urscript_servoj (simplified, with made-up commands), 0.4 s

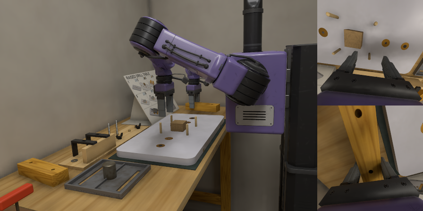R joints 142 112 48 118 -54 -132 74, 356 -492 60, 0 0 -100, 27 96 0, 57. L joints 120 11 72 102 -37 -87 103, 390 -49 122, 0 0 -100, 10 99 0, 71. Torso joints 711. Base. Camera 63 969 363, 33 -93 -20, -95 -32 -6
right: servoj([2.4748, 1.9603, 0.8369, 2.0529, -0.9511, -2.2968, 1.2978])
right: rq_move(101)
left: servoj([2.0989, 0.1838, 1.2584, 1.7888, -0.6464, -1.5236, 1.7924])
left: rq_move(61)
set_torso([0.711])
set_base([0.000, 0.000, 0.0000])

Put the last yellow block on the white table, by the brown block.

right: servoj([2.4863, 1.6647, 0.7612, 2.2400, -0.8417, -2.1026, 1.5237])
right: rq_move(128)
left: servoj([2.0669, 0.4884, 1.1961, 1.8289, -0.6895, -1.6173, 1.5553])
left: rq_move(43)
set_base([0.000, 0.000, 0.0001])
